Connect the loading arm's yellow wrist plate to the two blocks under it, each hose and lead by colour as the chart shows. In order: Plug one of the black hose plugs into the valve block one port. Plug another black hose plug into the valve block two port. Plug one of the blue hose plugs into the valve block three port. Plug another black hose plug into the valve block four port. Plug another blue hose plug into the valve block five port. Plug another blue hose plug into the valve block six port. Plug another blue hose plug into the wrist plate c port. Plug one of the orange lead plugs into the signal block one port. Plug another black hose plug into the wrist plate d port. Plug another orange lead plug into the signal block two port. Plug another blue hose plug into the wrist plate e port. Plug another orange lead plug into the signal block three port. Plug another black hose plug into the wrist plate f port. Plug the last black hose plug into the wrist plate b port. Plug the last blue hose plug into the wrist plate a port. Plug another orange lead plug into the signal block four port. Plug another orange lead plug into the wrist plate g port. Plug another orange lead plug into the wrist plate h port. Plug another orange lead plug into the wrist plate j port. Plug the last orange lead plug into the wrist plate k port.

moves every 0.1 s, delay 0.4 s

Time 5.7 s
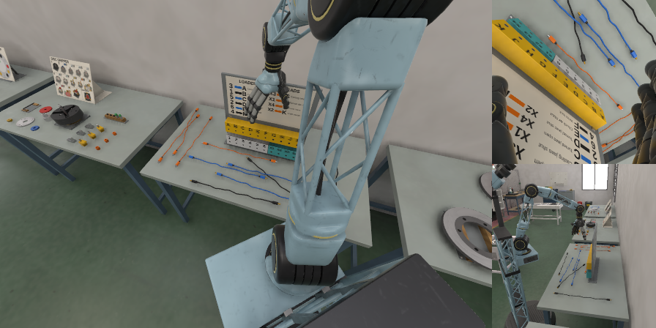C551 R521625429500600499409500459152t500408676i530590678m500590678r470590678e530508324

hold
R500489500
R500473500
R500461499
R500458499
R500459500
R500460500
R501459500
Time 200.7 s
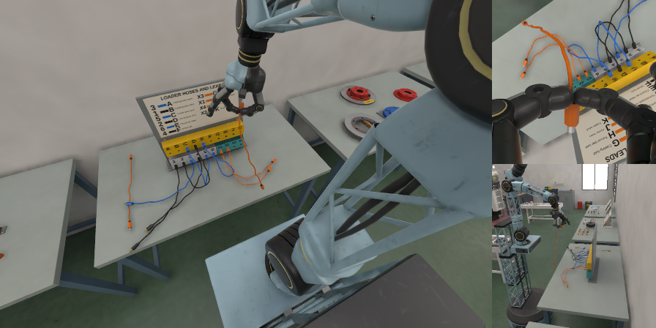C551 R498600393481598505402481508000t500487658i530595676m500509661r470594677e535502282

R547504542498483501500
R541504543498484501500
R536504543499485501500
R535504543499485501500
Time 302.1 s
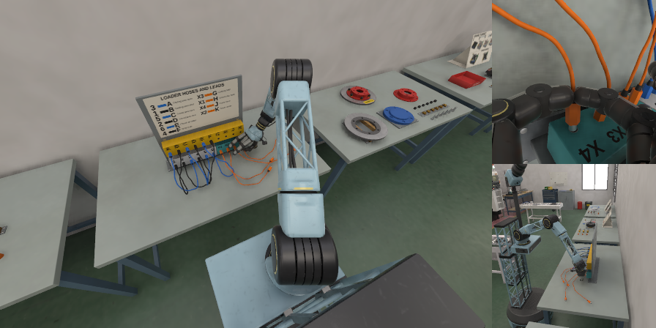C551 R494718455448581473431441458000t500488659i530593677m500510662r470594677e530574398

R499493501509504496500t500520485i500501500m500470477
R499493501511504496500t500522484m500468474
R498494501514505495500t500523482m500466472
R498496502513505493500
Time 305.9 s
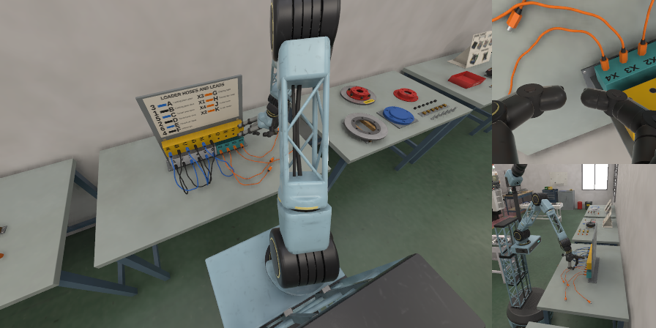C551 R520681451477596519403477500015t500479657i530625657m500518660r470625657e522529362

hold
R501500500
hold
R501501499499500500500
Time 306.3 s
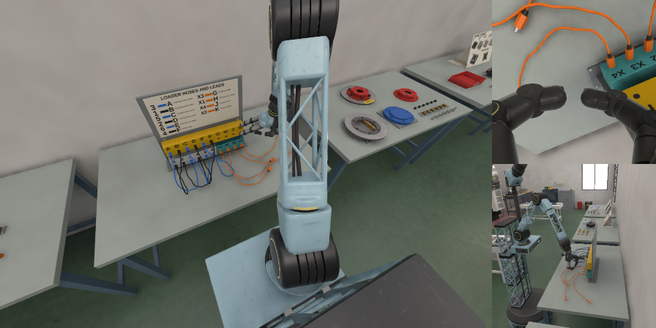C551 R520682451478596518402478500015t500479657i530625657m500518660r470625657e521529362

R500502499498500500500e505502502
R501504499497501500500e508502504
R503504498497501500500e510503504
R503505497496502500500e512503505
R503506497495502500500e514504506
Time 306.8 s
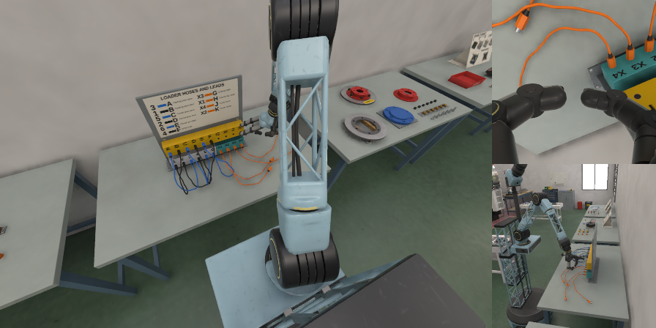C551 R521682451478596518402478501015t500479657i530625657m500518660r470625657e521529362

R506506498495502500500e515505507
R507506498495502499500e517506507
R508505498494503499500e520506506
R510504499494504498500e521506506
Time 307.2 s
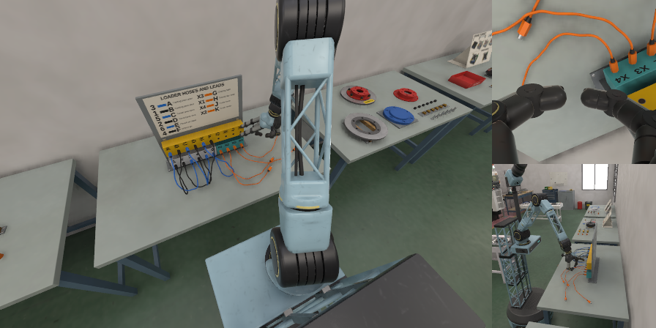C551 R521683450479597514402478503015t500479657i530625657m500518660r470625657e525530364

R512504501495504498500e522506506
R513503502496504498500e523506505
R515501503496504497500e524506504
R516500504496505497500e524506503
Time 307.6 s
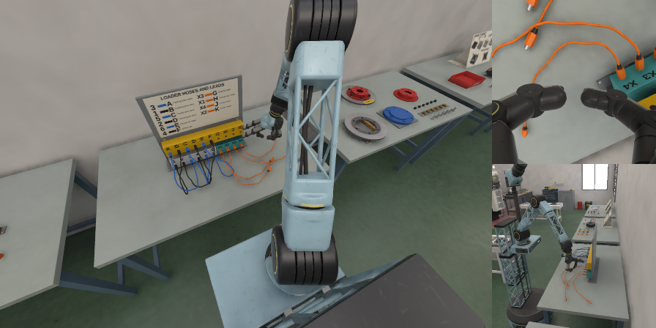C551 R524686449480598507402480508015t500479657i530625657m500518660r470625657e532532367

R516499505497505497500e524506503
R517499506498505497500e523506502
R517498507499505496500e522506501
R517497508500505496500e521505500
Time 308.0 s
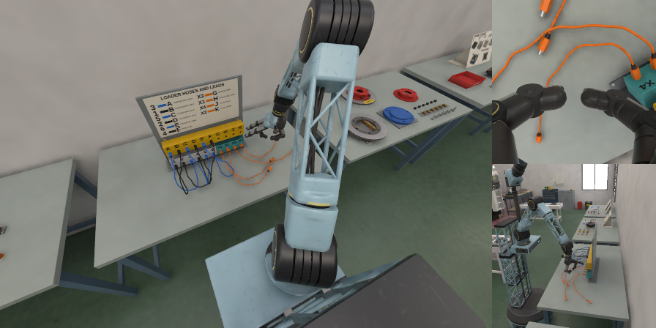C551 R530687449484599501402484515015t500479657i530625657m500518660r470625657e542535369

R517496508500505496500e519504499
R516496507500504497500e517504499
R514496507501504498500e515504498
R512496506501504498500e512502498
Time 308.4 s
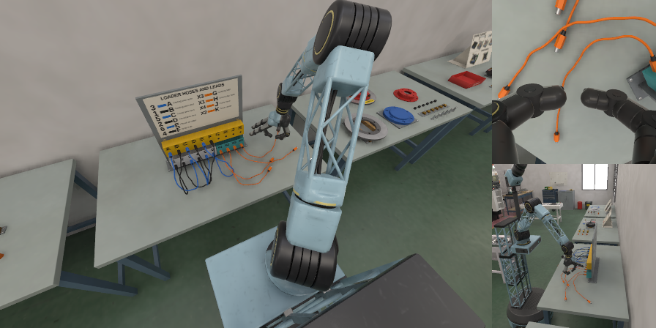C551 R538686452490600499403491524015t500479657i530625657m500518660r470625657e554538370

R509497504501503498500e510502499
R506497503501502498500e507501499
R504499502
R502499501
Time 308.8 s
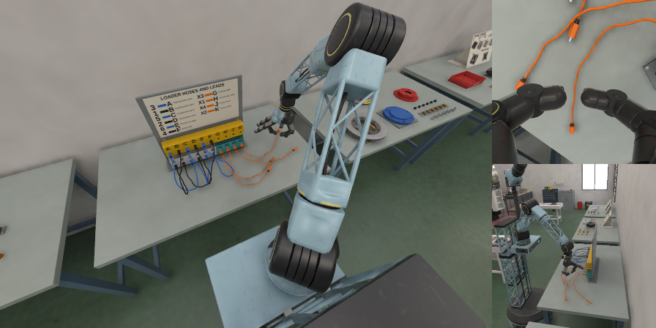C551 R544685455494600500405494529015t500479657i530625657m500518660r470625657e559539369

hold
hold
hold
hold
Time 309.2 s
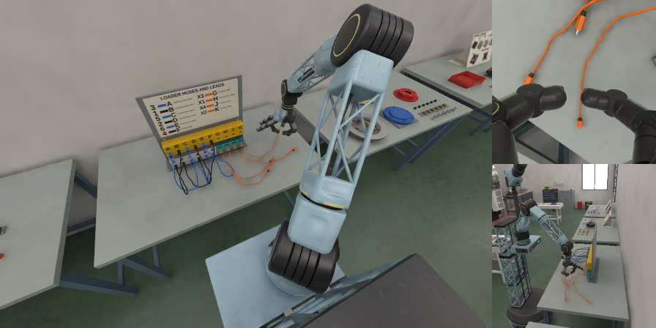C551 R547684457497600501405496532015t500479657i530625657m500518660r470625657e562540369

R500501500499501500500
R502505498e505504502
R505509497499502499500e511507503
R507513496498503498500e515510504
R509516495498505498500e518513506
R510518495498505498500e521515505
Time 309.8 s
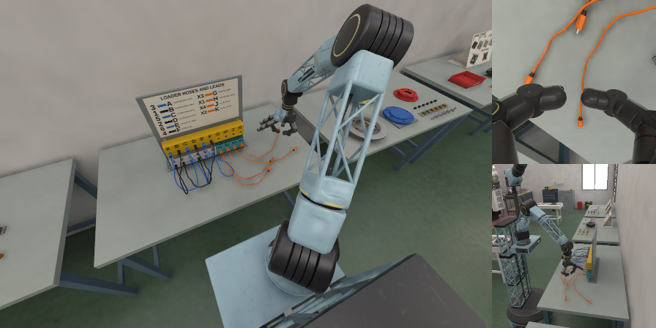C551 R547684457497600501406496533015t500479657i530625657m500518660r470625657e562540369

R512519495498506498500e525518505
R513520496498507498500e528521504
R513520497499508498500e531522503
R514519498501508498500e533523501
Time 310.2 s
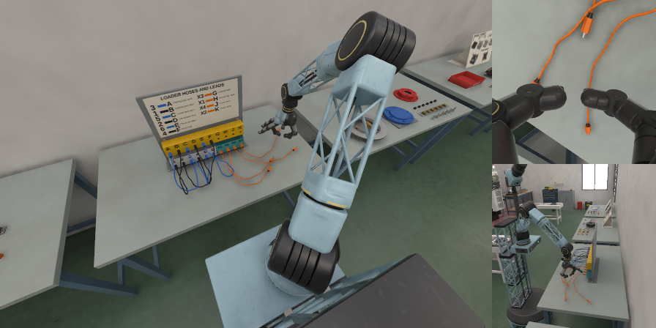C551 R550689455499600499407499537015t500479657i530625657m500518660r470625657e568544371

R515518500502509497500e534524499
R516516503503510498500e534526498
R516514505504510498500e535525495
R517511506505510498500e534525494
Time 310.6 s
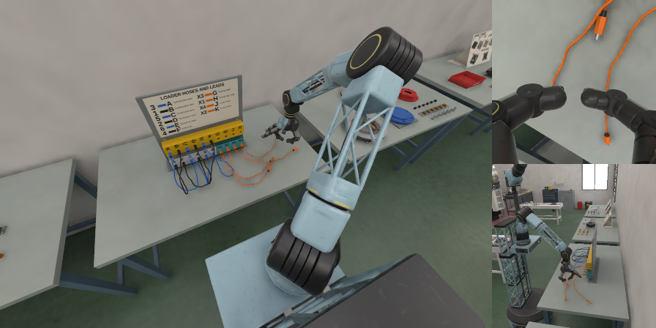C551 R555697453502600496411503546015t500479657i530625657m500518660r470625657e579552372

R516508508506510499500e532524492
R515506509506510499500e530523491
R515503509506510499500e527521491
R514501510507509500500e524519490
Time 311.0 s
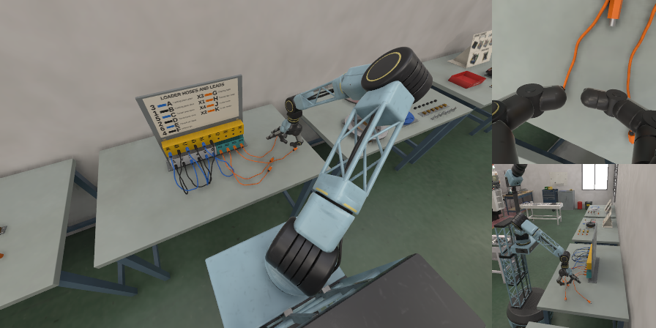C551 R562704455505600499419504558015t500479657i530625657m500518660r470625657e593563371

R513500509506508500500e520516491
R511500507505507500500e516513492
R508499506504505500500e512509494
R505500503503503500500e508507496
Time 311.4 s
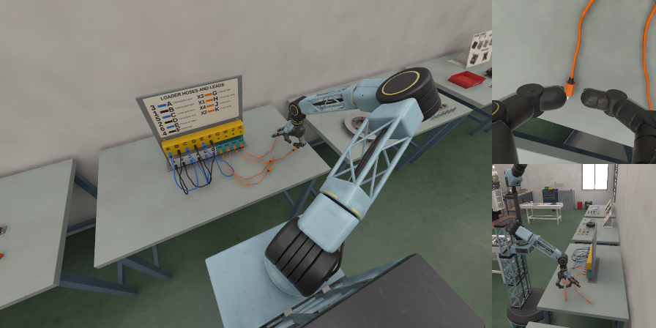C551 R568707459507600507428500570015t500479657i530625657m500518660r470625657e606573368

Re503502498
hold
R500499500
hold
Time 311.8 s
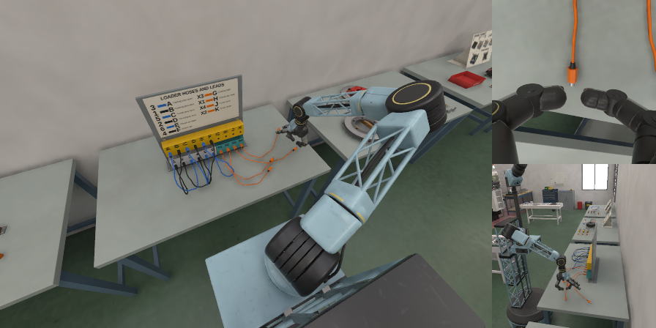C551 R573707462508599513436494577015t500479657i530625657m500518660r470625657e614580364

hold
hold
R500520502500498499500e501514507
R500539503501497499500e501525513
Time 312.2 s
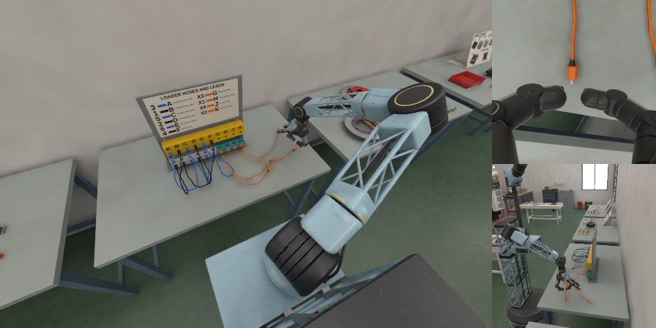C551 R574706462508599514437494577015t500479657i530625657m500518660r470625657e614579364

R500547503e500527514
R499538501e499522511
R499527499e499516508
R500518499t500501500m500499500e500511505
R501510500t500505500m500496500
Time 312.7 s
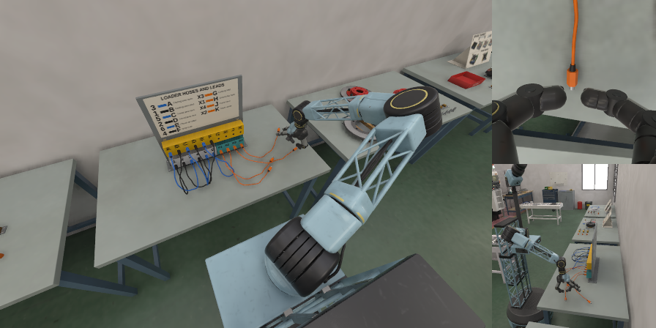C551 R574717463508599515435494576015t500479657i530625657m500518660r470625657e614587368

R499506499
R499502500m500496500
Rt500504500m500496500
Rm500496501
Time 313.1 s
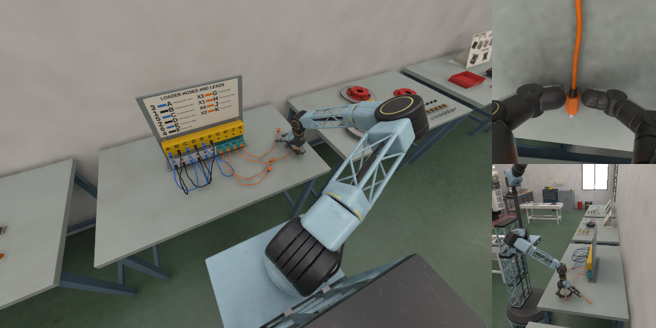C551 R574728463508598515435494576014t500480657i530625657m500517660r470625657e614593371

Rt500501499i500499501m500495498r500499501
Rt500501498i500497503r500496504
R500499500t500504498i500496504m500493496r500494505
R500497500t500505498m500493497
